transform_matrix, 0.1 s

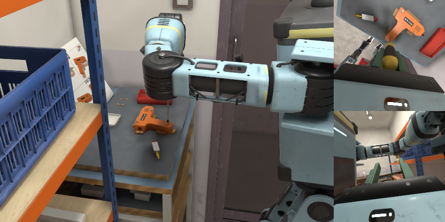R 259 10 1135, 6 87 48, 100 -9 3, 52. L 456 26 1075, 1 1 -100, 55 -84 0, 29. Base. Camera 16 989 1571, 37 -79 -49, -91 -42 0
right matrix: -0.070 0.996 0.063 0.259 -0.480 -0.089 0.873 0.010 0.875 0.031 0.484 1.135; gripper: 0.052
left matrix: 0.838 0.546 0.012 0.456 0.546 -0.838 0.007 0.026 0.013 0.001 -1.000 1.075; gripper: 0.029
base: 0.000 0.000 0.000

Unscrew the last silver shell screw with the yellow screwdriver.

right matrix: -0.070 0.996 0.063 0.259 -0.480 -0.089 0.873 0.010 0.875 0.031 0.484 1.134
left matrix: 0.460 0.888 0.006 0.457 0.888 -0.460 0.011 0.024 0.013 0.000 -1.000 1.073; gripper: 0.000
